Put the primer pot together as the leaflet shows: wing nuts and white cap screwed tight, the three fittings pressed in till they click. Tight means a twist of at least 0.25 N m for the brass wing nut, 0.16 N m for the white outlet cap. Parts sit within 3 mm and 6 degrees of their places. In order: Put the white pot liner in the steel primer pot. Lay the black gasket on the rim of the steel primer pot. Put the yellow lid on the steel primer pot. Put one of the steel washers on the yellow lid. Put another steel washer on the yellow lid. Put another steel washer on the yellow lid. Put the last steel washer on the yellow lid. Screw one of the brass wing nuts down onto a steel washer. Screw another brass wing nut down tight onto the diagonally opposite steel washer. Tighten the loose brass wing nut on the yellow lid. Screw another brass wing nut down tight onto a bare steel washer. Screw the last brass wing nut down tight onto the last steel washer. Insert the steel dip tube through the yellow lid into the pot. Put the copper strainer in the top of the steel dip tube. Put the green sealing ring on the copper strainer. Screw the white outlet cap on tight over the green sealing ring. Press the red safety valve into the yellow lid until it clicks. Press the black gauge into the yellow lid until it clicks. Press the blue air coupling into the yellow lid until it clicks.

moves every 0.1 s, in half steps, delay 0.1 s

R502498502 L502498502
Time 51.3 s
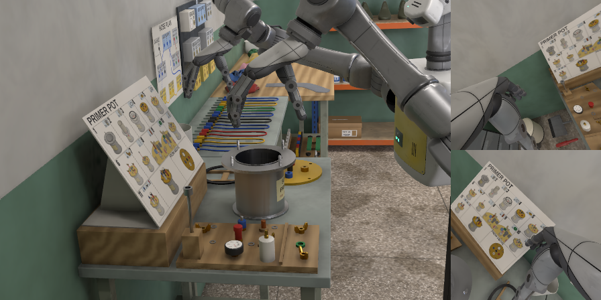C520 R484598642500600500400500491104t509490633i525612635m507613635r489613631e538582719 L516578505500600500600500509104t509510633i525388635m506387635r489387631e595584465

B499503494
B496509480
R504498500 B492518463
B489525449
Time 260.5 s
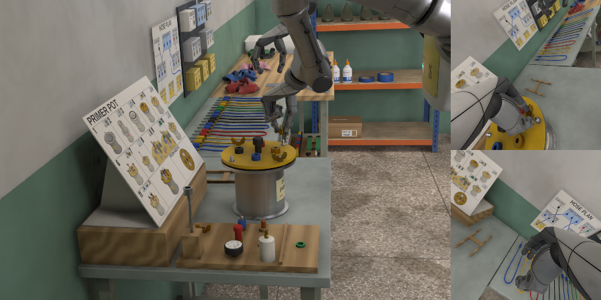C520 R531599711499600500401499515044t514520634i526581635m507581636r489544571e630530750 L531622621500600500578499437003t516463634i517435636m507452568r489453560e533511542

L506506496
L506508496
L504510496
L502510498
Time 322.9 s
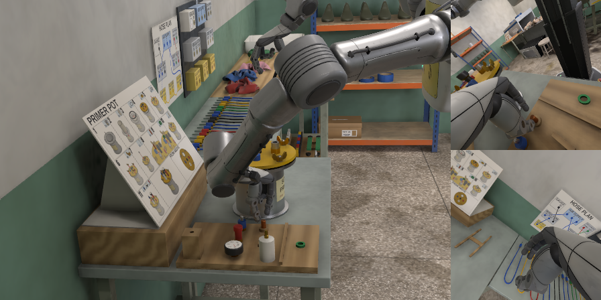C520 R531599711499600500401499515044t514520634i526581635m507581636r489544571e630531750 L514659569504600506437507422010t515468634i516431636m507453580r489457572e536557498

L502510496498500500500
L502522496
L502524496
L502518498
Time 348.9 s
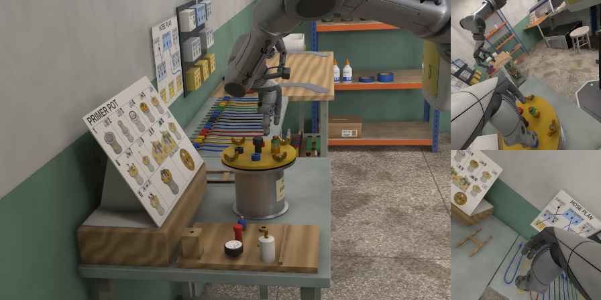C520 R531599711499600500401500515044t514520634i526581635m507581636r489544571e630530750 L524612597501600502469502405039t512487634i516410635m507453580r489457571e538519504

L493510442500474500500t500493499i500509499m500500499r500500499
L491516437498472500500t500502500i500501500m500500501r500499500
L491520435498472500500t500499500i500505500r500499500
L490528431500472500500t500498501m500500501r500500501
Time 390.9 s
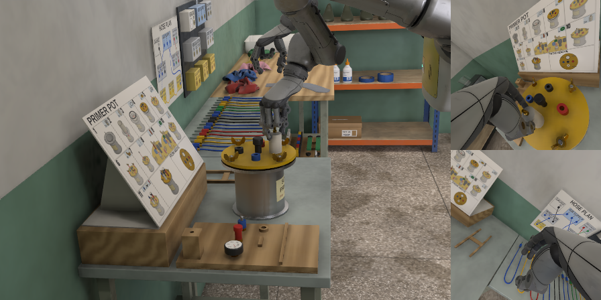C520 R531599711499600500401499515044t514520634i526581635m507581636r489544571e630531750 L526620607501600500577499564015t515471634i517426635m507453578r489456569e533514555

L498498498502620500500t503473491m500500497r500500497e495500402
L500498498504622500500t502474491i503526491m500500497r500500497
L502498500504622500500t502476492i501523492m500500497r500499497e507510378
L502500500504620500500t502478493i501521493m500500497r500499497
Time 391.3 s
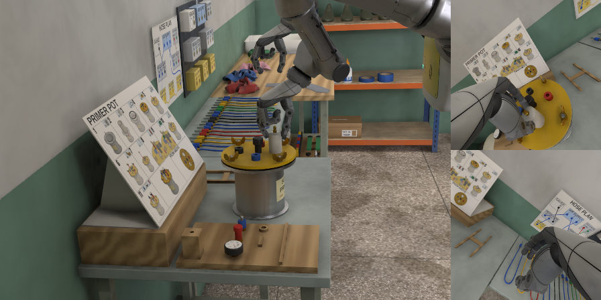C520 R531599711499600500401499515044t514520634i526581635m507581636r489544571e630531750 L526620607501600499599499487015t515471634i518427635m507453574r489456565e532514537

L502498498504622500500t502479494i503519494m500500497r500499497e520506397
L502498498504622498500t502480495i503518495m500500497
L504498498502622498500t502481495m500499497r500499498
L504498500502622498500t502482495i503518495
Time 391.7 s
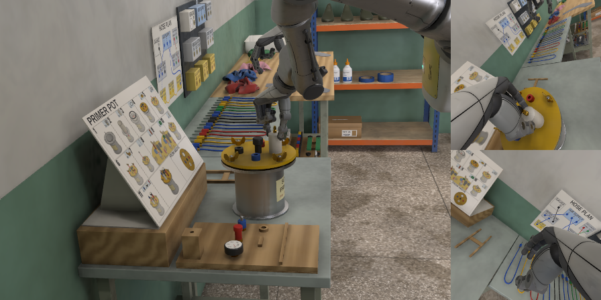C520 R531599711499600500401499515044t514520634i526581635m507581636r489544571e630531750 L526620607500600499552499415015t515471634i516427635m507453570r489455562e536513517

L502498500502622498500t501482495m500498499r499498499
L504498498502620498500t501482495i503517495e481512555
L504498498502620496500t501482495i503518495e473534563
L504498498500620496500t501482495e468556566
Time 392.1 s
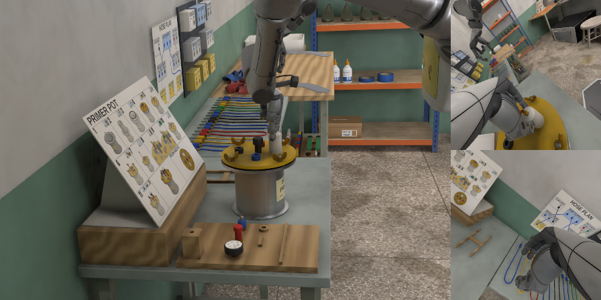C520 R531599711500600500401500515044t514520634i526581635m507581636r489544571e630531750 L526620607499600500465500406016t515471634i516426635m507451568r489453560e535512523

L504498498498620498500t501481495
L504500496498620500500t501481495
L506498498498620500500t501481495i503519495
L506498496498620500500t501481495
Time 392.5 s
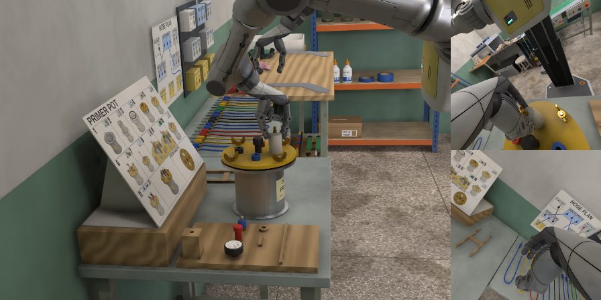C520 R531599711500600500401500515044t514520634i526581635m507581636r489544571e630531750 L526620607499600501405500470016t515471634i516426635m507451568r488453560e530520539

L504500496496620500500t501481495
L504500496496620500500t501481495i503517495e515498601
L504498496498618500500t501482495
L504498496498600500500t501483496i503516496
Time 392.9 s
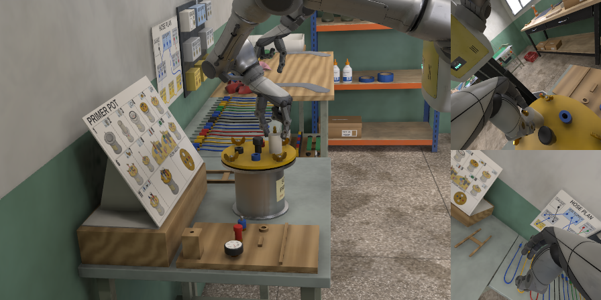C520 R531599711500600500401500515044t514520634i526581635m507581636r489544571e630531750 L526620607500600501417500556017t515472634i516427635m507451568r488453560e531521559

L502498496498556502500t501483496
Lt501482495
Lt501482495i502515496
Lt501483496
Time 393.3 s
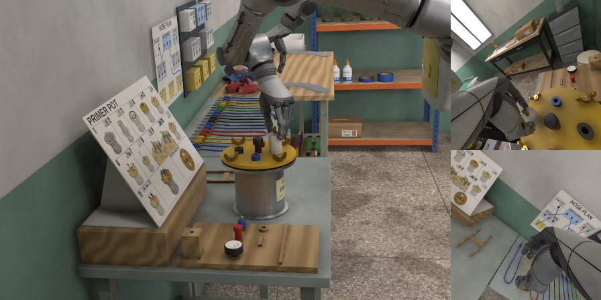C520 R531599711499600500401500515044t514520634i526581635m507581636r489544571e630530750 L526620607500600500451500587017t515472634i517427635m507451568r488453560e533519566

Lt500490498i501509498
L502496496t500498500i500502500
L502494496500480500500t500501500i500499500
L502496498500434500500e489516475
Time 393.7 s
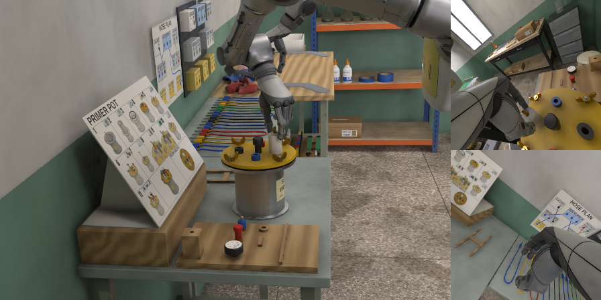C520 R531599711499600500401500515044t514520634i526581635m507581636r489544571e630530750 L526620607500600500450500587019t515474635i516426636m507451568r488453560e533519567

L502498498500396500500t500500499i500499500
L500500496502380500500t500500499i500499500
L500498496502376500500t499503500i500496500e483514411
L502498496502376500500
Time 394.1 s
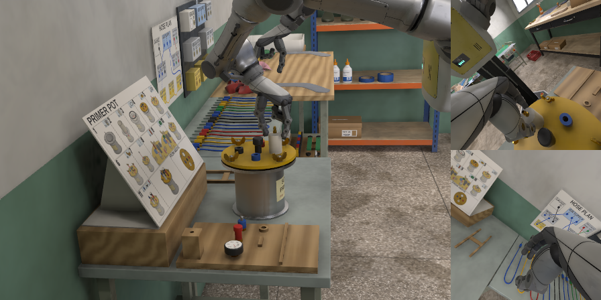C520 R531599711500600500401500515044t514520634i526581635m507581636r489544571e630531750 L526620607500600499405500531021t514475634i516425636m507451568r488453560e530522556

L502498498502376500500m500500501r500501501
L502498498502376498500t500501500m500501506r500502505e506490392
L502496498504376498500m500502508r501503507
L502496498504376500500m500502508r501503507
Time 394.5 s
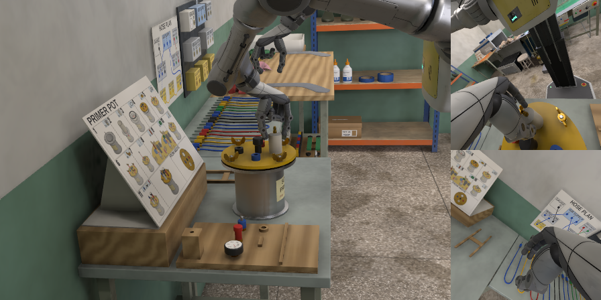C520 R531599711499600500401499515044t514520634i526581635m507581636r489544571e630531750 L526620607500600498417499445025t514478634i516422636m507452572r489455563e530520536

L502496498504376500500m500500506r500501506
L502496498502376500500m500500504r500500504
L502496498502376502500
L502496498502378502500
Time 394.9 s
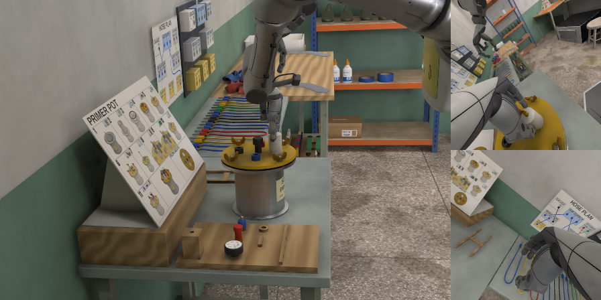C520 R531599711499600500401500515044t514520634i526581635m507581636r489544571e630531750 L526620607501600499492499400024t514478634i516421636m507453579r489456570e535514519

L500496498502378502500
L500498496502376502500
L502498494500376502500e483510561
L502500494498376502500
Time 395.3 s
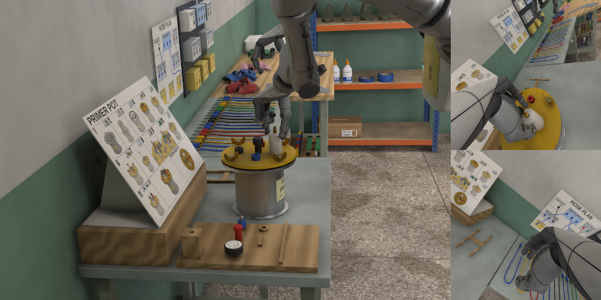C520 R531599711500600500401500515044t514520634i526581635m507581636r489544571e630531750 L526619608502600501573499432024t514478634i516421636m507453580r489456571e536509522

L502500494496376502500e482514607
L504500496496378504500
L506500496496378502500
L504500494496378502500
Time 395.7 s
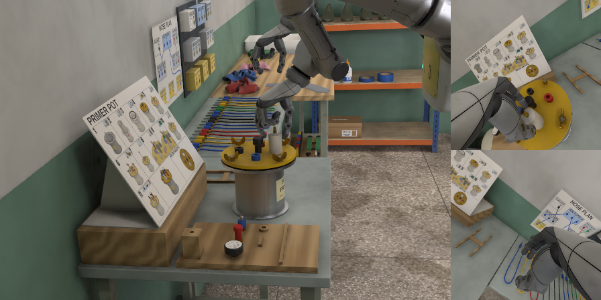C520 R531599711500600500401500515044t514520634i526581635m507581636r489544571e630531750 L526620607502600502599498514024t514478634i516421636m507453580r489456571e533512541

L506500494496396502500t501497500i500503500
L506500496496442502500t501495500i500505500
Lt501495500i500505500
Lt501495500i500501500
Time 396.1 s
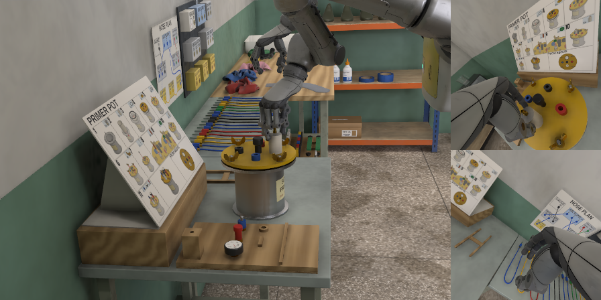C520 R531599711500600500401500515044t514520634i526581635m507581636r489544571e630531750 L526620607500600501574499567020t514474634i516424636m507453580r489456571e533515555

Lt500498499i500504499
Lt501485496i502516496m500500498r500500498
L502498496t502475492i504527491m500500496r500500497
Lt503470490i505531489r500500497
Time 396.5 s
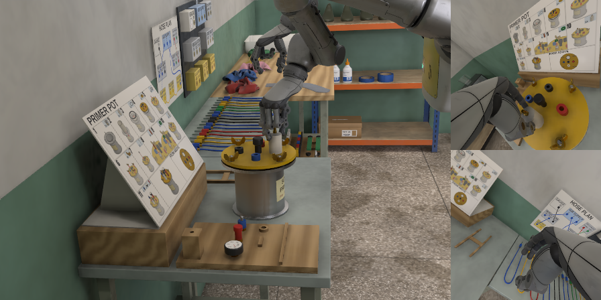C520 R531599711499600500401499515044t514520634i526581635m507581636r489544571e630531750 L526620607500600500574500567016t515472634i516426635m507453578r489456570e533515556

L502498496500516500500t503471490m500500497r500500497e500494494
L500498498500560500500t502471490i503529489m500500497r500500497
L500498498500596500500t503472491i501528490m500500497r500500497
L500498498502612500500t503474492i502526491m500500497r500499497e495498410
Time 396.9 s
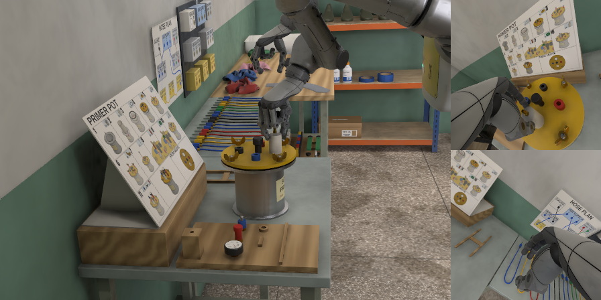C520 R531599711499600500401499515044t514520634i526581635m507581636r489544571e630531750 L526620607501600499590500543015t515472634i517427635m507453574r489456566e533514553

L502498496502614500500t502476493i504523493m500500497r500499497
L502498498502614500500t502479494i503520494m500500497r500499497e502508382
L502498498504614498500t502482495i502518495m500500497r500499497e512510382
L502498498504614498500t501484496i502516496m500499498
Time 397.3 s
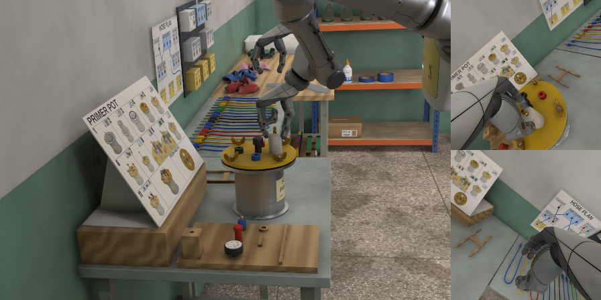C520 R531599711499600500401499515044t514520634i526581635m507581636r489544571e630531750 L526620607500600499592499462016t515472634i516427635m507453570r489455562e532514533

L502498498504614498500t501485496i502515496m500499498r500499499e518504419
L502498498504614498500t501485496m500499499
L502498498502614498500t501486496
L502498498502614498500t501485496
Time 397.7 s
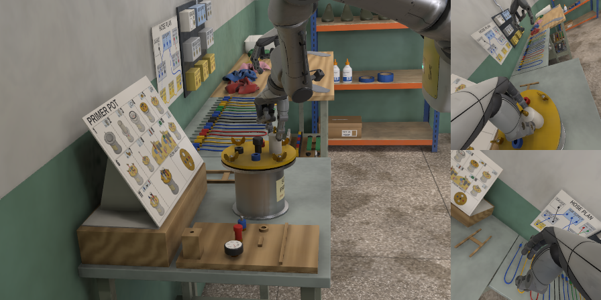C520 R531599711499600500401499515044t514520634i526581635m507581636r489544571e630531750 L526620607500600499533499405016t515472634i516427635m507452568r489454561e536513517

L502498498502614498500t501483496i503517495
L502498498502614498500t501481495i503519494
L502496498500614496500t501480495i503520494e473534563
L502498498498614498500t501480494e469558560
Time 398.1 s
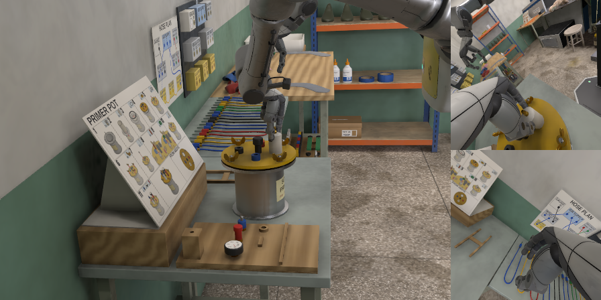C520 R531599711499600500401499515044t514520634i526581635m507581636r489544571e630531750 L526620607499600501450500413017t515472634i516427635m507452568r489454561e535513523

L502498496498612498500t501479494
L502498496498614498500t501480494i503519494
L504498498498614498500t501481495
L504498498498612500500t501481495
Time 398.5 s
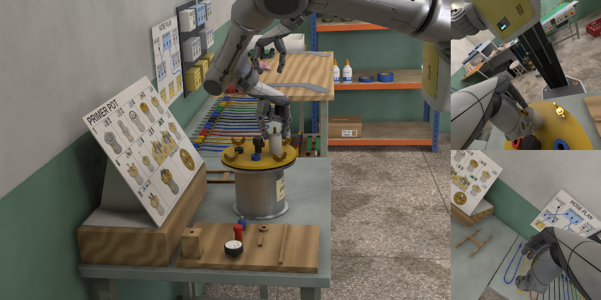C520 R531599711500600500401500515044t514520634i526581635m507581636r489544571e630531750 L526620607500600501402500480016t515472634i516427635m507452568r489454561e529522538

L504498496498594500500t501480494e505504592
L502496498498552500500t501480494
Lt501480494
Lt501480494i504520494
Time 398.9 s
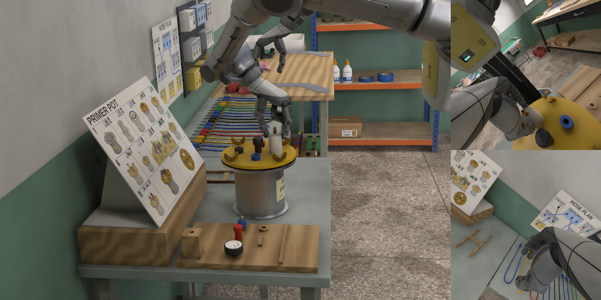C520 R531599711500600500401500515044t514520634i526581635m507581636r489544571e630530750 L526620607501600501406501533016t515472634i516427635m507452568r489454561e530523554

Lt501480494i504521494
L504498496500506500500t501475492i504525491
L504498496500518500500t501474492i504527491
L502498496500528502500t502474492
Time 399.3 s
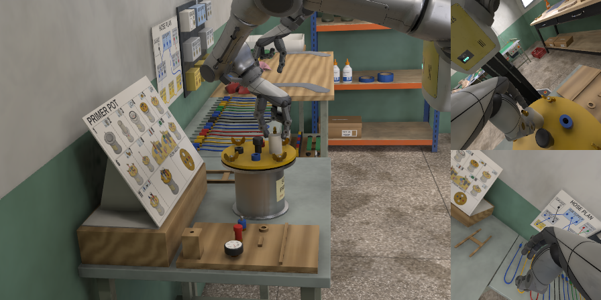C520 R531599711500600500401500515044t514520634i526581635m507581636r489544571e630530750 L526620607501600501407501536016t515472634i516427635m507452568r489454561e530523555

L502498498500532502500t502474492
L504496498500534500500t501475492i504526491
L502498498500534500500t501476493i504525492
L502498498500534500500t501477493i504524492
